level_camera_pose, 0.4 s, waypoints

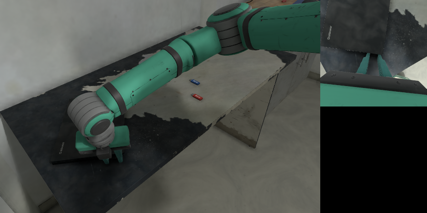R -168 570 467, -4 94 34, 99 0 12, 30. Camera 1329, -3 62 78, 100 4 0
R458643367496594534599500512030

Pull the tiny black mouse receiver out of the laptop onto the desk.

R458643367496594534599500512000
